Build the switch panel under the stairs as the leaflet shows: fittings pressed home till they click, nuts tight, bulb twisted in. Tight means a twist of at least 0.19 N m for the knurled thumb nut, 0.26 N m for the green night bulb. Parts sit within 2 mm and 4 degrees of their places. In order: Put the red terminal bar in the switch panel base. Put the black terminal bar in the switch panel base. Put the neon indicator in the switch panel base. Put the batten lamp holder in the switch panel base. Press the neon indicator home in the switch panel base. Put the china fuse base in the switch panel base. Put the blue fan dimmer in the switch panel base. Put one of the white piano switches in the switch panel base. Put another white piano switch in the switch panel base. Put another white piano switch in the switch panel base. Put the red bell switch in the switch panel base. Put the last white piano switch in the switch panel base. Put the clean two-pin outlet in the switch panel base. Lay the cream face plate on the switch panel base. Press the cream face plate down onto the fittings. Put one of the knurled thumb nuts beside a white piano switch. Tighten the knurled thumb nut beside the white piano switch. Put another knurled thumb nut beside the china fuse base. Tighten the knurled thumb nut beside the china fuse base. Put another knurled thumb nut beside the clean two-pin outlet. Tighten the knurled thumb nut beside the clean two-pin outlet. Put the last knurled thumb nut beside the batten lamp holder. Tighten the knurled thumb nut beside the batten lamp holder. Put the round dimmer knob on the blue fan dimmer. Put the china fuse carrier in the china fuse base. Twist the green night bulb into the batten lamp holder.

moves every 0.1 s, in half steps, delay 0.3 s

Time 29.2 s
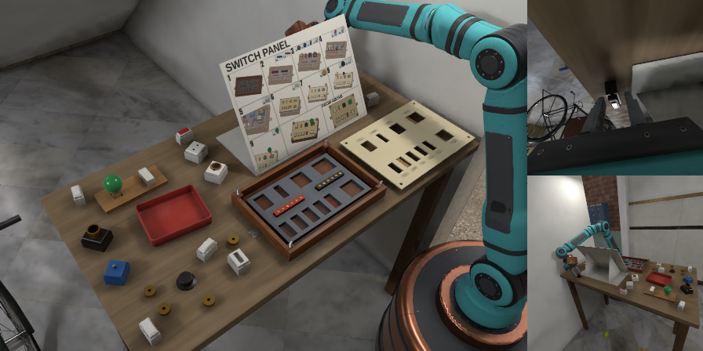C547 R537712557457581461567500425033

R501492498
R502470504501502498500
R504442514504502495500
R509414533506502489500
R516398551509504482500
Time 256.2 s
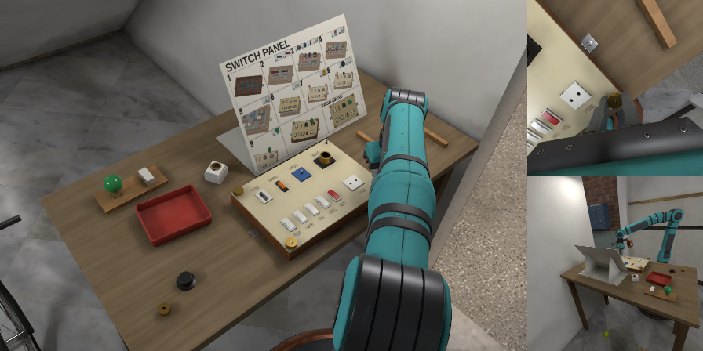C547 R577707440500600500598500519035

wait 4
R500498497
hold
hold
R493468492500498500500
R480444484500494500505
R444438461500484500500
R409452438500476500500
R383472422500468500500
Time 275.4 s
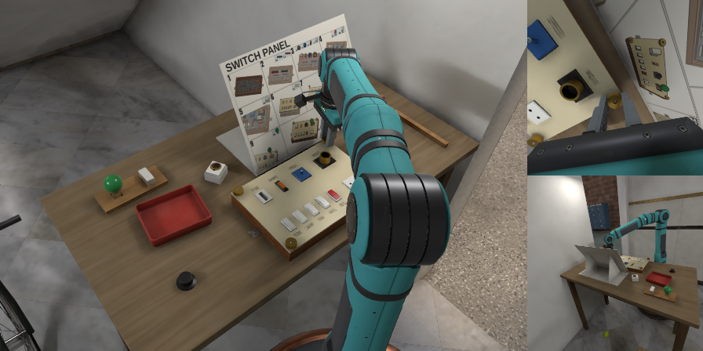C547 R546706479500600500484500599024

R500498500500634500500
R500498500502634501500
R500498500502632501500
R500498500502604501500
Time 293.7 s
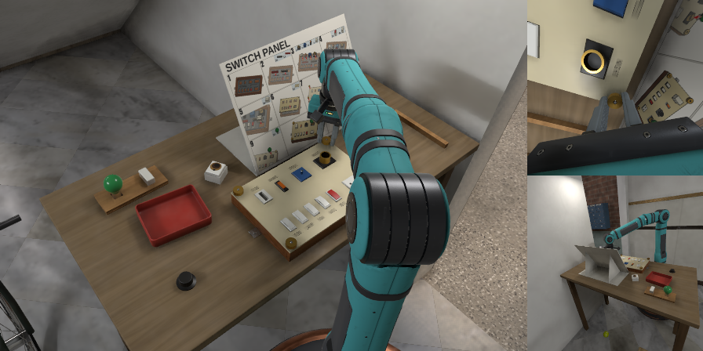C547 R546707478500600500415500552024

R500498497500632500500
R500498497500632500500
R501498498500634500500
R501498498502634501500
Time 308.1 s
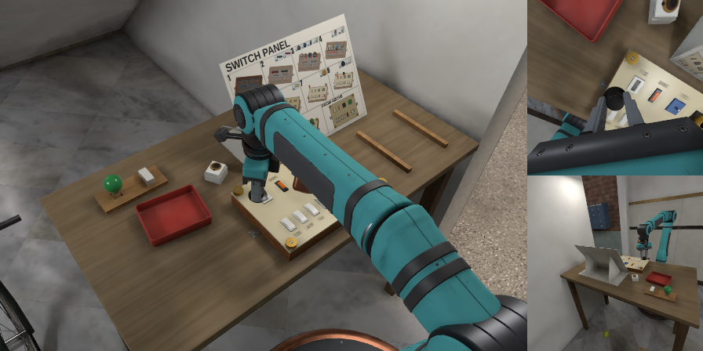C547 R505692424499600499516501599029

R582524586
R559534560
R535542536
R517536514
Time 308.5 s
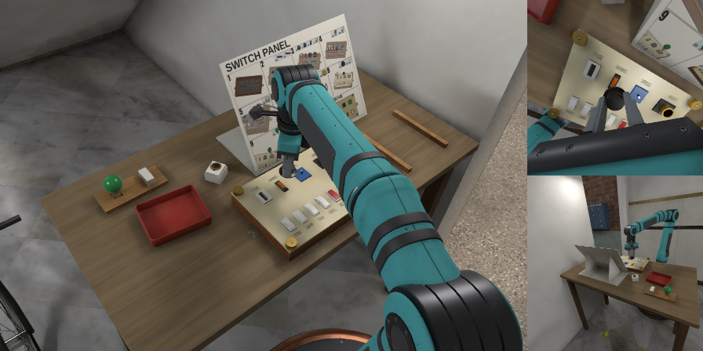C547 R520693440499600499517501599029

hold
hold
hold
hold
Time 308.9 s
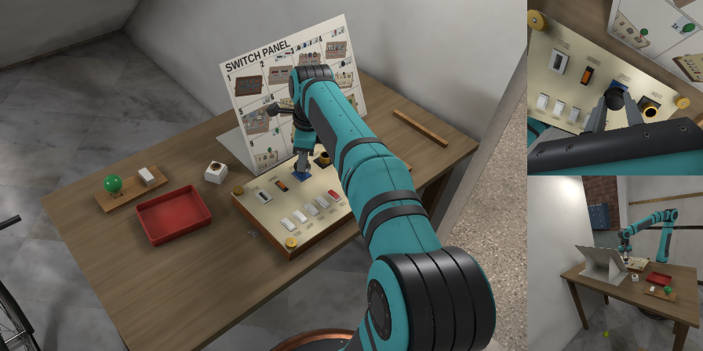C547 R528700449500600500517501599029

hold
hold
R500498497
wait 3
R498500499
R498502499
R498504499
R501506498
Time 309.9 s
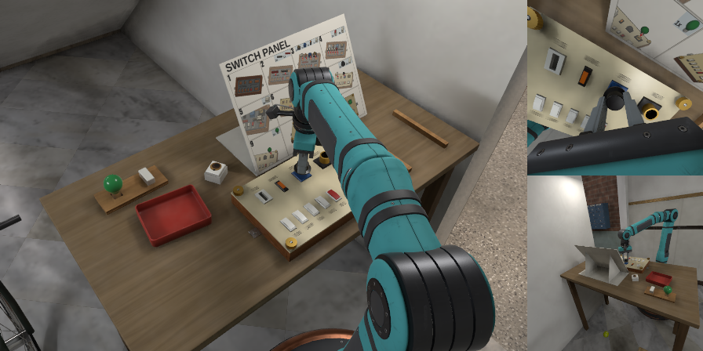C547 R528701449500600500517500599029

R501510498
R501510498
R500510497
R500510497
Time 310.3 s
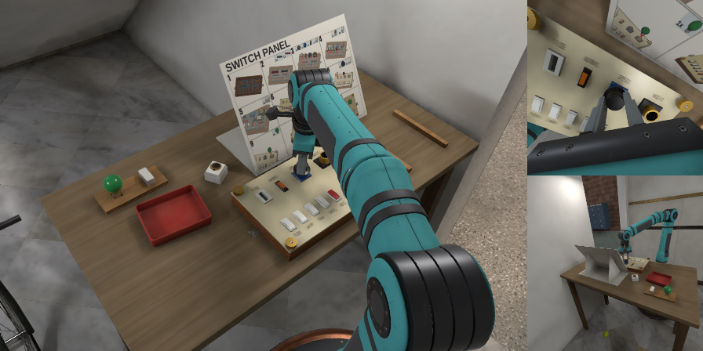C547 R528702449500600500517500599029

R500510497
R501510498
R501510498
hold
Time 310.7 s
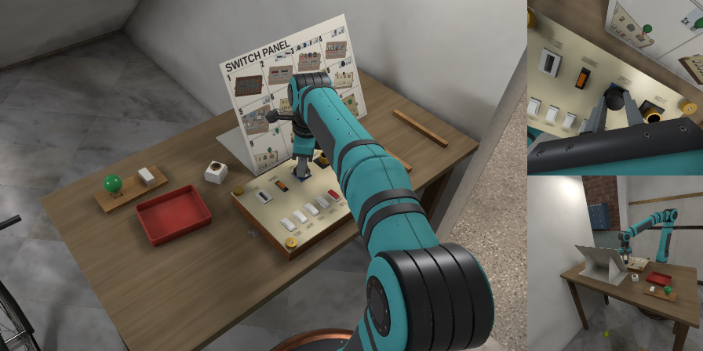C547 R528704449500600500517500599029

hold
R501498498
hold
hold
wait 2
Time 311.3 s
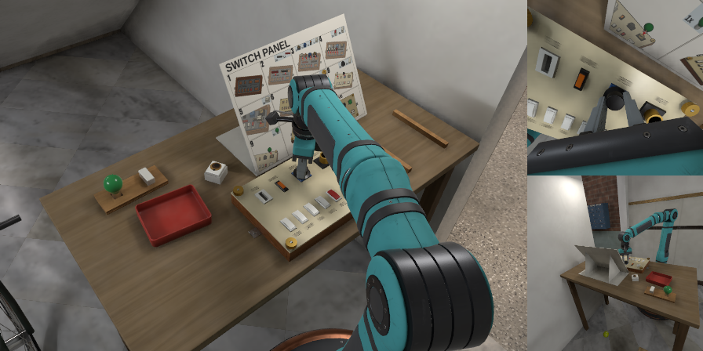C547 R528705449500600500517500599029

R501498498500500500514
R501498498500500500512
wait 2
R497484498
R491460498500496500500
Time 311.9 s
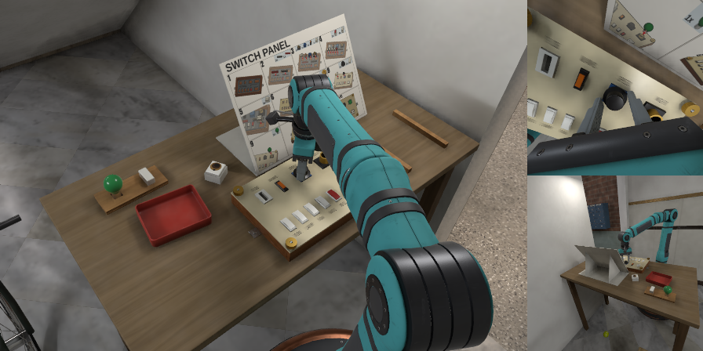C547 R528705449500600500517500599041

R464442497500492500522
R426438497500484500500
R387452497500476500500
R366468498500470500500
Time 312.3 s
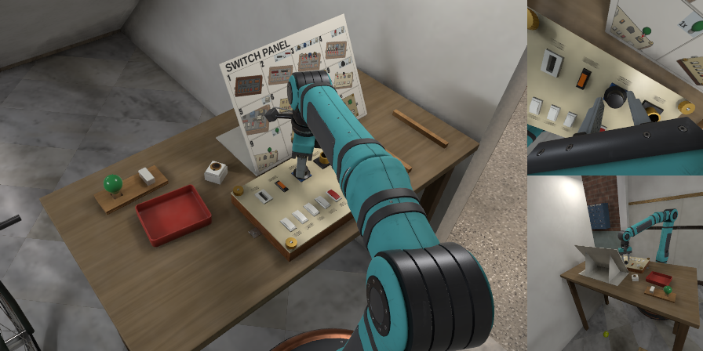C547 R526700449500600500515500599053

R356484498502466501500
R353492498500462503500
R352498497500460503500
R350498498499458502500
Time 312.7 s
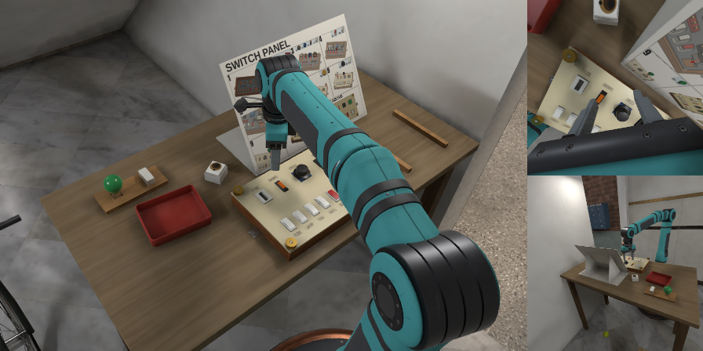C547 R505694449501600500499500600063

R350500498499456502500
R350500498499456502500
R352502497500458503500
R352504497500460503500
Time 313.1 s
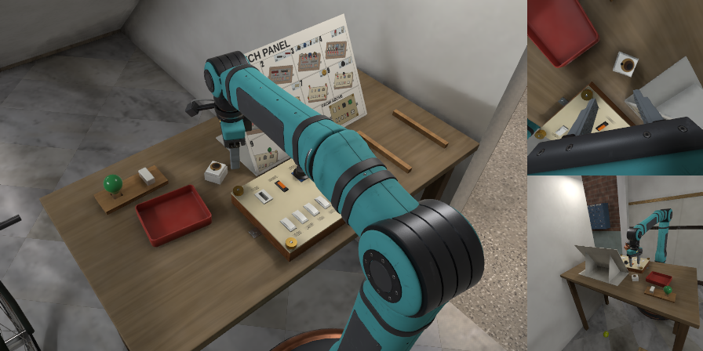C547 R479693449501600500474500597063

R353510498500462503500
R356520498499466502500
R369532498499470502500
R389546498499476502500
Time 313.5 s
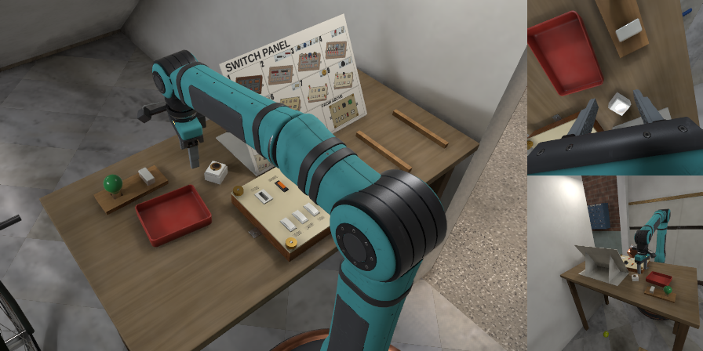C547 R456694449501600500454500589063

R422554499500484503500
R454558499
R480546499502496501500
R494526498
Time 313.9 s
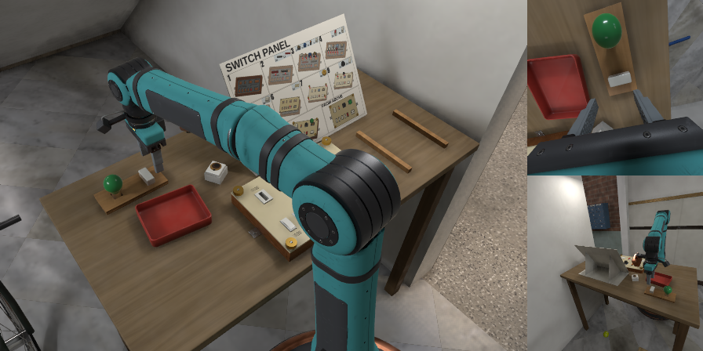C547 R432701449501600500438501579063

hold
hold
hold
hold
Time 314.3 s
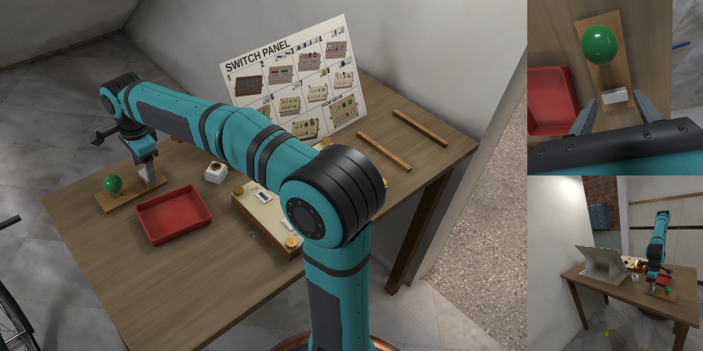C547 R430707449500600500437500577063

hold
hold
R503496500
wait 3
R501518498
R501534498
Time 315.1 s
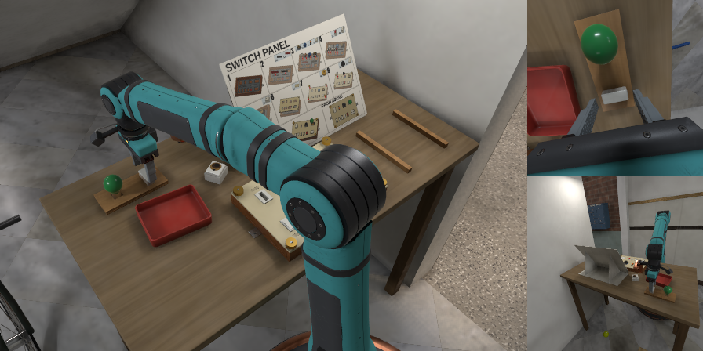C547 R430707449500600500437500577063

R503534500500502500500
R503518500500502500475
hold
hold
hold
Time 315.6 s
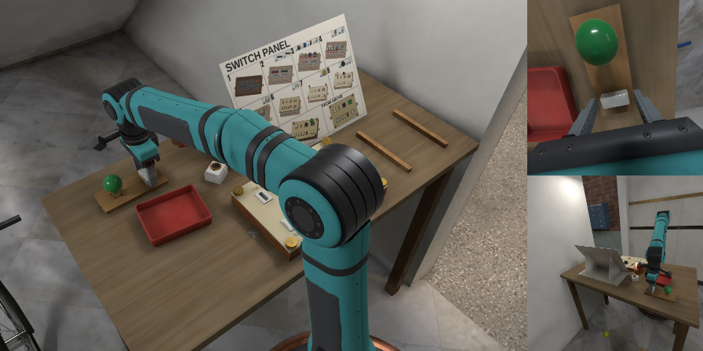C547 R430712449500600500437500578063

R501492498
R502468497
R511440496
R543418488
R582412478
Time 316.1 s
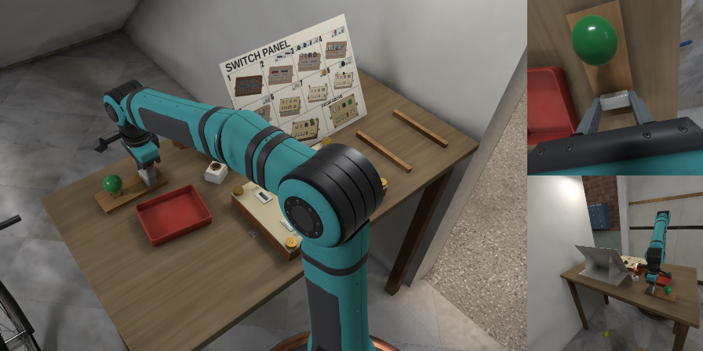C547 R430712449500600500437500578047

R617426468
R640448463
R649472461
R653484459
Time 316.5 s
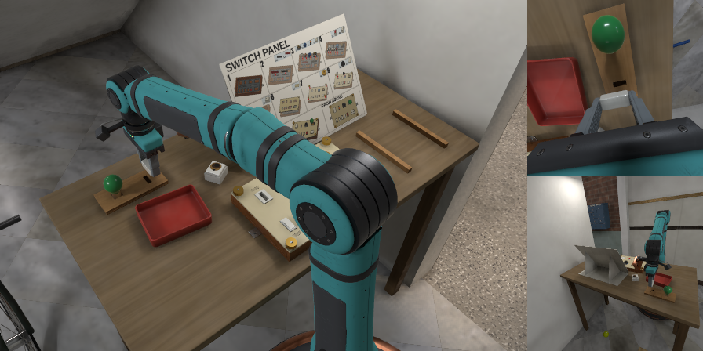C547 R439699447500600500437500578047

R655492457
R656498458
R656502458
R652504460
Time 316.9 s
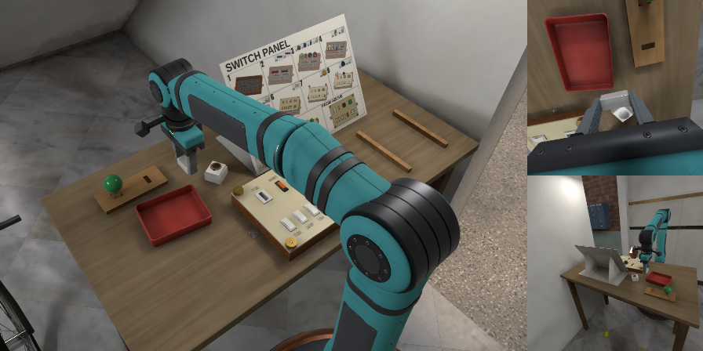C547 R465694440499600500437500578047

R635514462
R615526469
R576538479
R543542488
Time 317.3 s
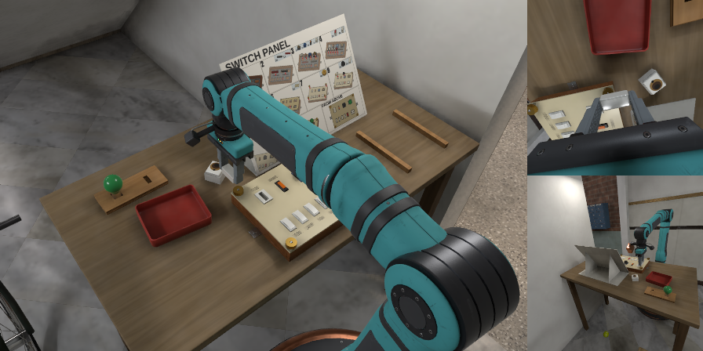C547 R491694433499600500437499578047

R518532497
R507516498
hold
hold
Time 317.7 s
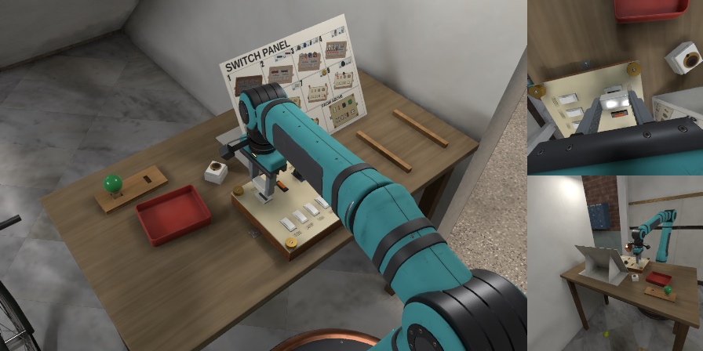C547 R504701430500600500437500578047

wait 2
R503500500
R503504500
R502508501
R500510500
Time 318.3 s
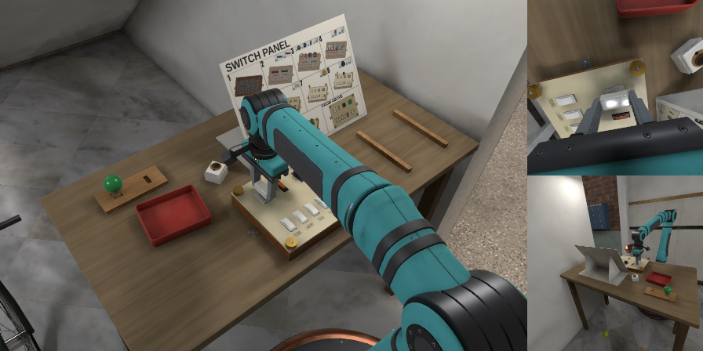C547 R504702430500600500437500578047

R501510498
R501510498
R501512498
R501512498
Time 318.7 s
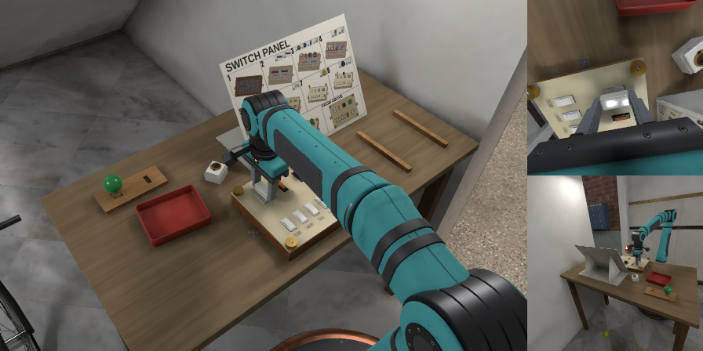C547 R504704430500600500437500578047

hold
hold
R501498498
hold
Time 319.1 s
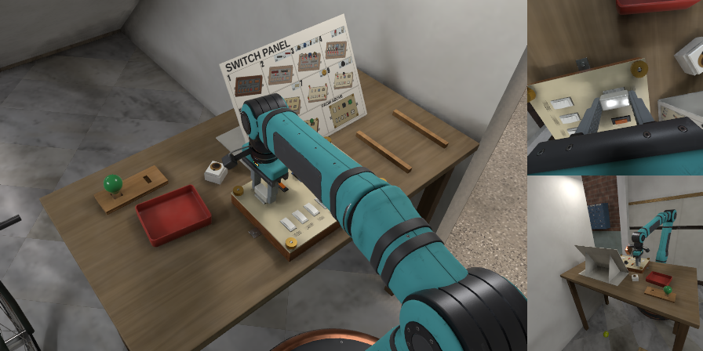C547 R504705430500600500437500578047

hold
hold
R501498498500500500514
R501498498500500500511
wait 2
R501496498
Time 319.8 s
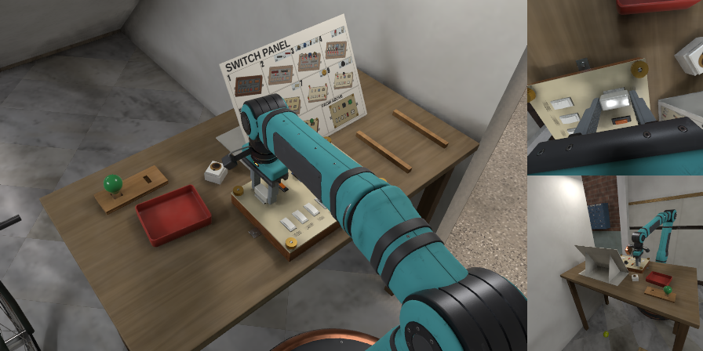C547 R504705430500600500437500578059

R497476500
R490450500500500500506
R458430502
R418426503
R380442506
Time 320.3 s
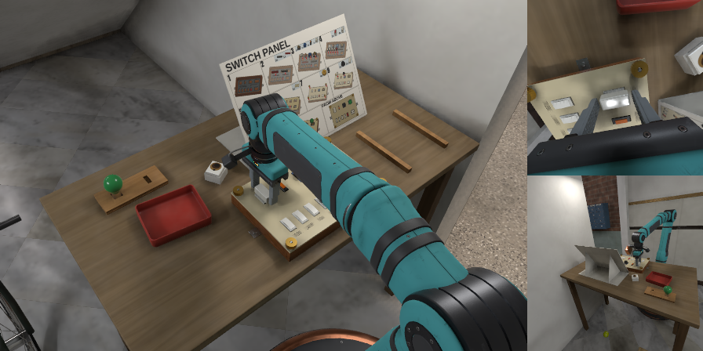C547 R504704430500600500437500578058

R360460508
R350478508
R347488508
R346494507
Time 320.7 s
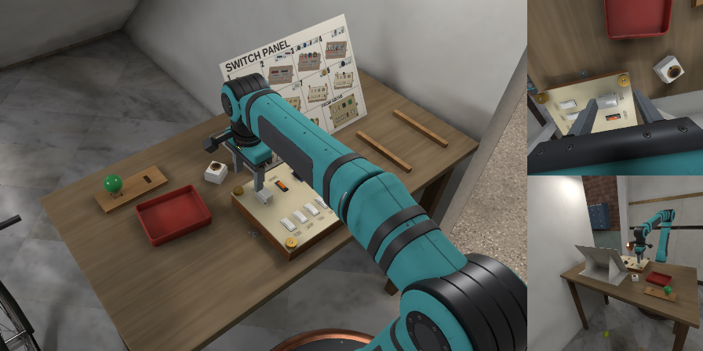C547 R489692431501600500437500578064

R346496507
R346498507
R346500507
R347502508
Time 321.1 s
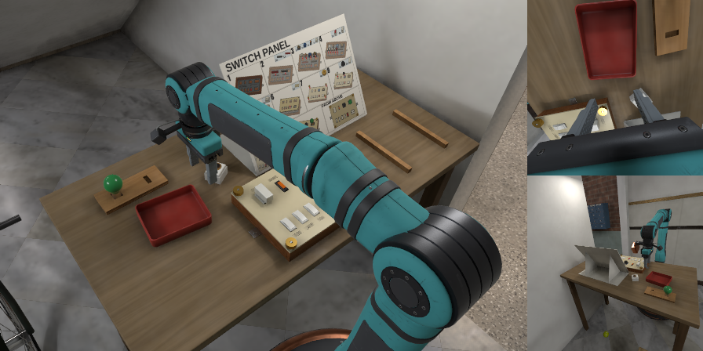C547 R462690433501600500437501578064

R349504507
R361510507
R377520507
R411532506
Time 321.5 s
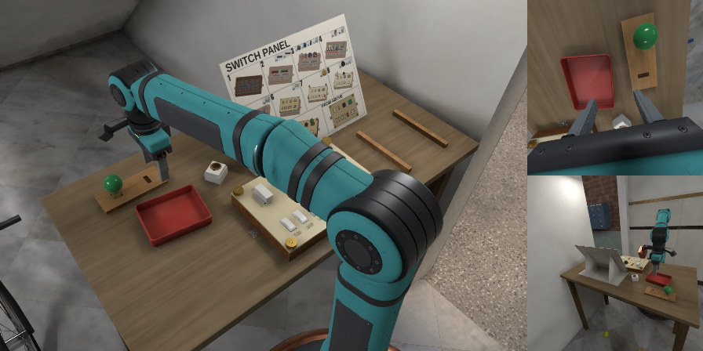C547 R435690434501600500437501578064

R445540502500500503500
R474532500
hold
hold
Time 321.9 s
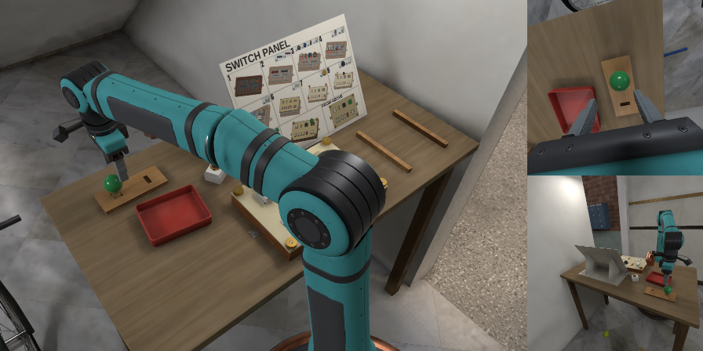C547 R415694436501600500437501578064

hold
R503518500
R503538500
R503548500
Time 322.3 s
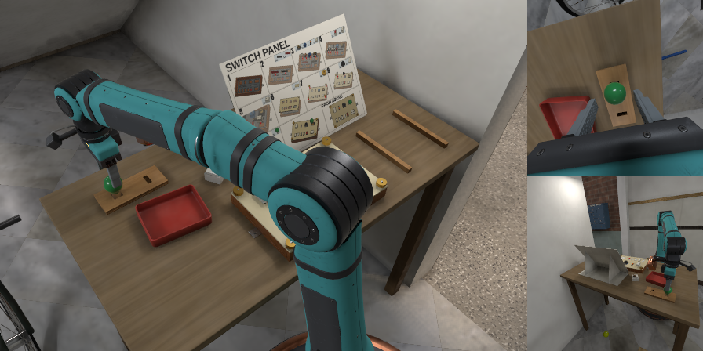C547 R413698436500600500437500578064

R503544500
R501526498
R501512498500500500470
hold
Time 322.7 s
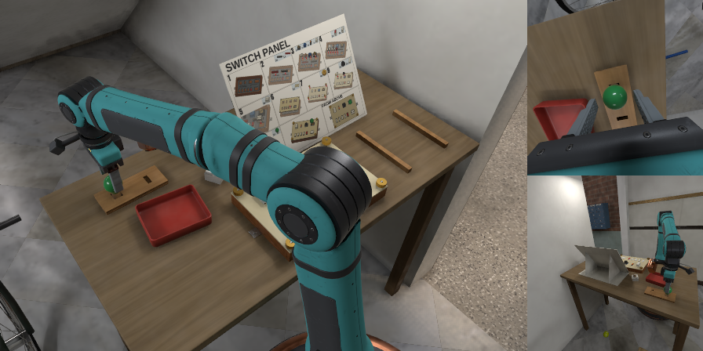C547 R413704436500600500437500578064

hold
hold
R503492500
R503470500
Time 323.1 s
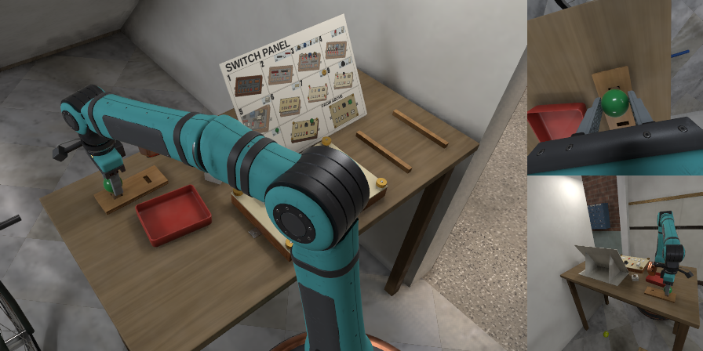C547 R413707436500600500437500578043

R508444499
R530418504
R561406510
R596414518
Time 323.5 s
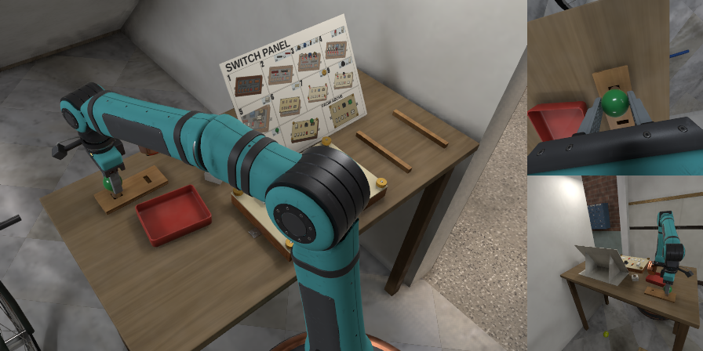C547 R413704436500600500437500578043

R622432523
R636454525
R642468527
R645478527
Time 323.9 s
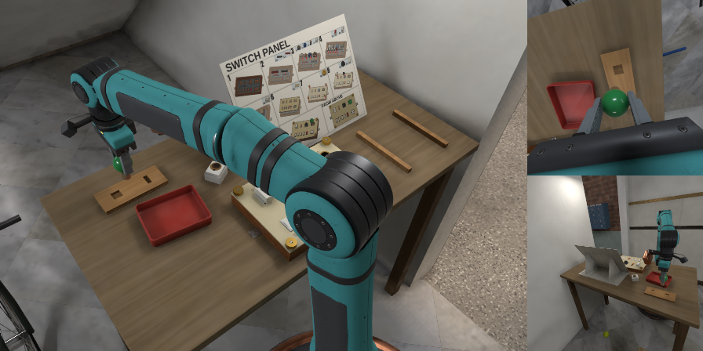C547 R428688439500600500437500578043

R647486528
R647492528
R648496529
R650498527
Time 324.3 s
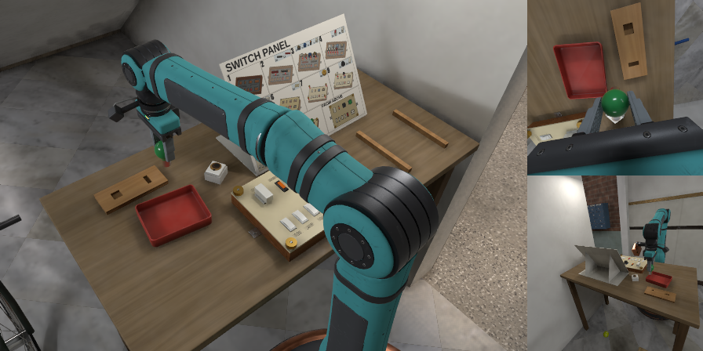C547 R453684444499600500437500578043

R650498527
R648500526
R647500528
R647500528
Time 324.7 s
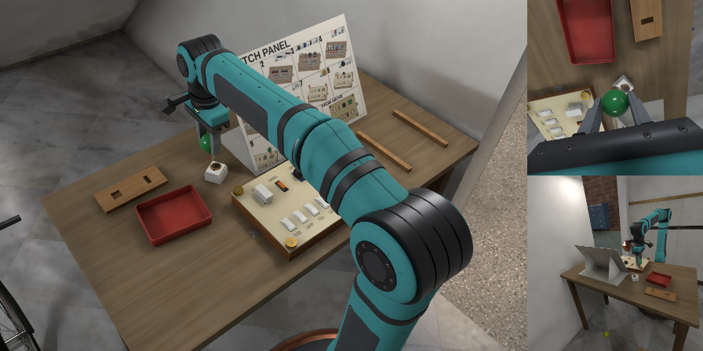C547 R478684449499600500437500578043

R648498529
R650498527
R648500526
R645502527
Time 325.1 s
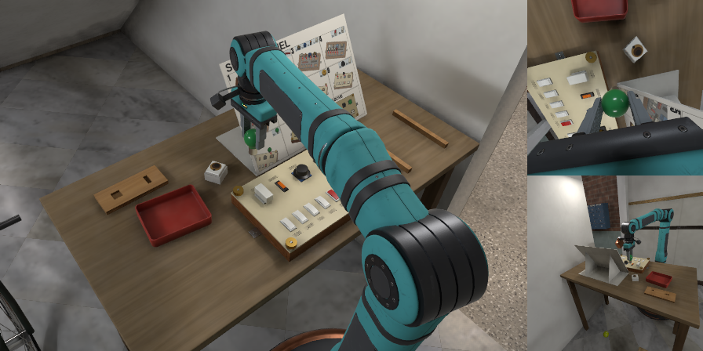C547 R504684454499600500437500578043

R641506526
R625516523
R605528520
R570538512
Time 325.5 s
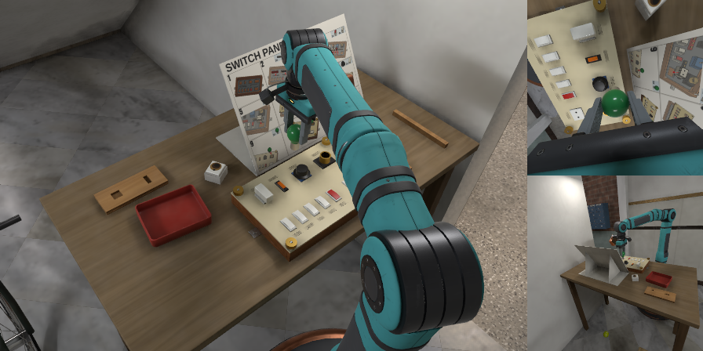C547 R529684459499600500437499578043

R539540506
R514530501
hold
hold
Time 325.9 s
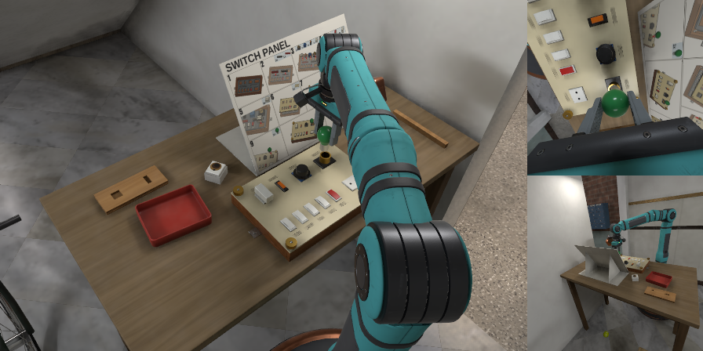C547 R543689461499600500437500578043

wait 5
R499498494
hold
hold
hold
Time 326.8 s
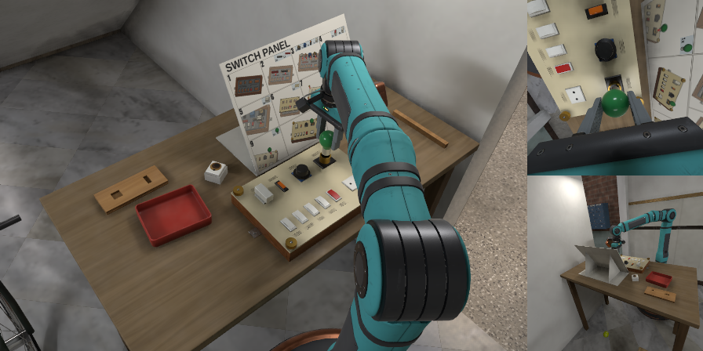C547 R544692462500600500437500578043

hold
R501498498
R500502497
R500506497
R500508497
R500510497
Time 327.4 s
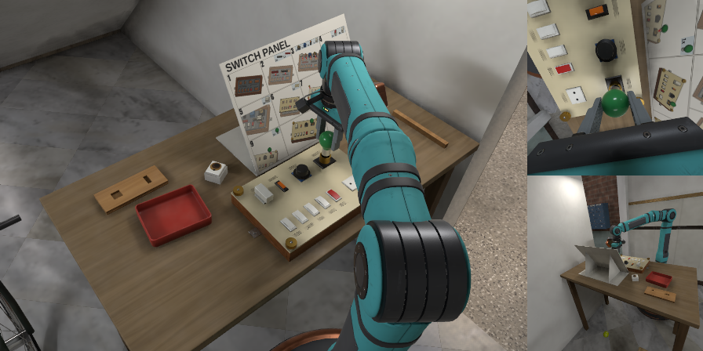C547 R544692461500600500437500578043

R500512497
R500512497
R501510498
R501510498
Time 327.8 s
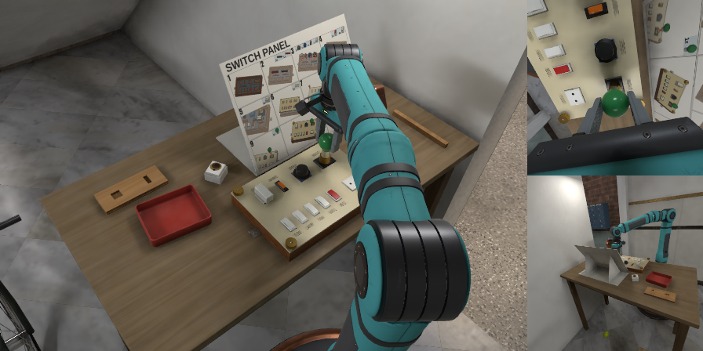C547 R543694461500600500437500578043

R501512498
R500510497
hold
hold
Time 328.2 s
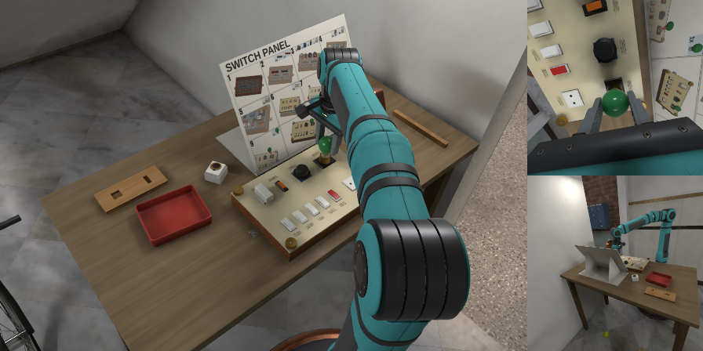C547 R544697461500600500437500578043

R500498497500528500500
R500498497500558500500
R500498497500592500500
R500498497500612500500
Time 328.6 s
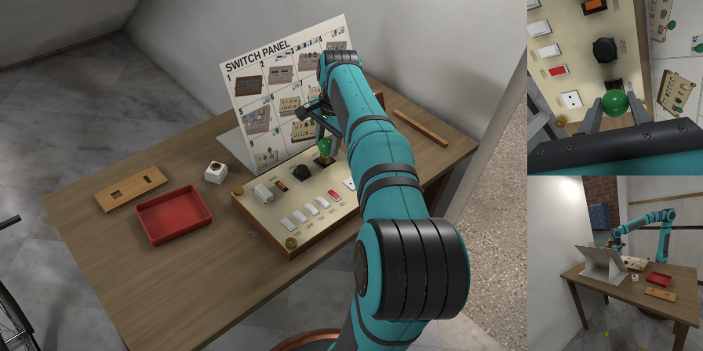C547 R544697461500600500440500580043

R501498498500624500500
R501498498500628500500
R501498498500622500500
R500498497500612500500
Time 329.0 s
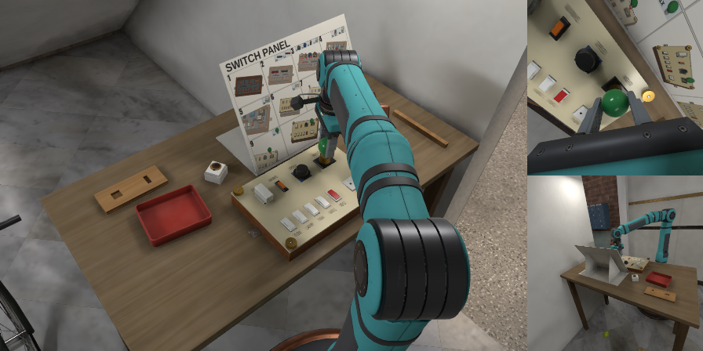C547 R543698461500600500499500600043

R500498497500594500500
R500498497500576500500
R500498497500556500500
R500498497500538500500
